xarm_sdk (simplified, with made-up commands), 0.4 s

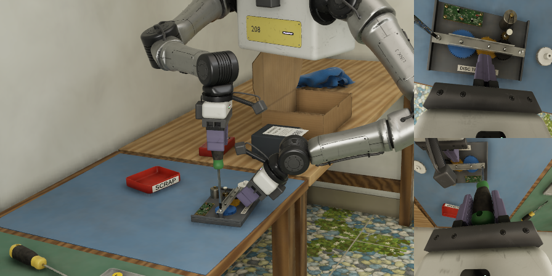R 479 197 200, 3 -3 -100, 79 62 1, 33. L 394 192 34, 34 -63 -70, -87 -48 0, 0. Base. Camera 1454 1329 707, -61 -73 -31, -76 65 -5
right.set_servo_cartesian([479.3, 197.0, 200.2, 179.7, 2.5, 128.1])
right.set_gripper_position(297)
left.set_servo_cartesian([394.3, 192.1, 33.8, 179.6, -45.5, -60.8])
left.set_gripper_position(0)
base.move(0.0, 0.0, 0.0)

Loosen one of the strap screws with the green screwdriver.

right.set_servo_cartesian([479.4, 197.3, 200.7, 179.7, 2.5, 117.7])
right.set_gripper_position(0)
left.set_servo_cartesian([394.0, 192.9, 27.9, 179.7, -45.0, -60.7])
left.set_gripper_position(2)
